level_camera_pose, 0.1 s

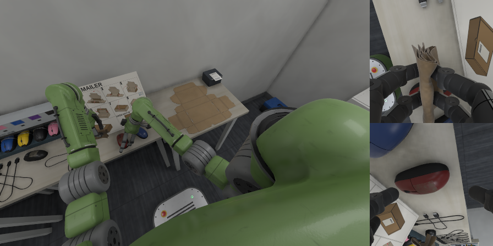R -320 617 332, -57 81 -10, 18 0 -98, 77, tips 19 -43 146, 18 49 146, -18 95 135, -18 -71 146. L -444 568 324, -11 99 -2, -22 0 98, 2, tips 19 2 147, 18 -16 147, -18 -12 147, -18 6 147. Base. Camera 1490, 0 83 56, 100 0 0
R420654333443581490518500402077t500500500i500500500m500500500r500500500 L389642331489599498478500598002t500500500i500500500m500500500r500500500 B500500500

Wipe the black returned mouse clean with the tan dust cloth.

R421654333442581489518500402076 L390642331490599498478500598000t500488494i500517494m500517493r500483492 B503514500
